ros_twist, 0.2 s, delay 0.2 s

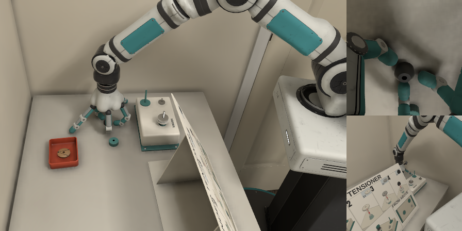R 683 -22 779, 0 0 -100, -81 59 0, 39, tips 0 -27 132, 112 -37 129, 16 22 133, -16 22 132, -113 -37 129. Base. Camera 485 765 1550, -1 -75 -66, -99 -9 12

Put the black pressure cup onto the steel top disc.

twist: {linear: {x: 0.000, y: 0.000, z: 0.000}, angular: {x: 0.00, y: 0.00, z: 0.00}}
gripper: {position: 0.030}
thumb: {thumb_x: 0.000, thumb_y: 0.018, thumb_z: -0.001}
index: {index_x: 0.000, index_y: 0.000, index_z: 0.000}
middle: {middle_x: -0.014, middle_y: -0.018, middle_z: 0.001}
ring: {ring_x: 0.008, ring_y: -0.008, ring_z: 0.000}
little: {little_x: 0.000, little_y: 0.000, little_z: 0.000}
cmd_vel: {linear: {x: 0.000, y: 0.000}, angular: {z: 0.00}}
